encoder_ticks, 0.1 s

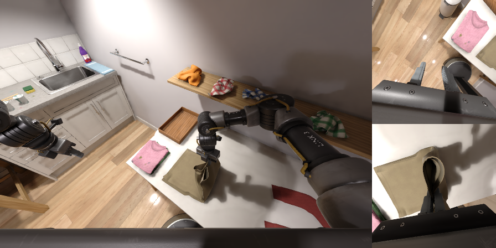R joints 80 10 -110 97 -78 -7 32, 430 -124 954, -10 -14 -99, -56 -81 17, 5. L joints 115 80 -120 123 -75 -5 -59, 396 489 1113, 17 -3 -99, -17 -99 0, 41. Torso joints 914. Base. Head 0 48. Camera 129 1 1608, 67 0 -74, 0 -100 0
2956,2167,792,3150,1166,1965,2408,5,3359,2963,679,3442,1197,1994,1377,41,914,0,0,2048,2047,2595

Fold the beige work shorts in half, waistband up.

2966,2104,733,3058,1204,2019,2381,0,3356,2963,677,3442,1200,1992,1377,41,915,0,0,2048,2049,2595
